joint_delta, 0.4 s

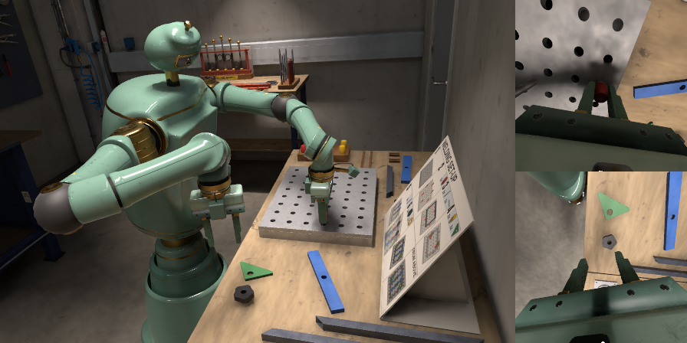R joints 110 86 -90 132 -124 117 -104, 360 -364 170, 1 0 -100, 93 36 1, 50. L joints 97 -9 -96 56 120 -100 98, 539 -83 69, 1 1 -100, 2 -100 -1, 23. Torso joints 259. Base. Camera 695 -1043 674, -30 86 -42, 95 28 -10

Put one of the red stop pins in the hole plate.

L494497500491496503493491
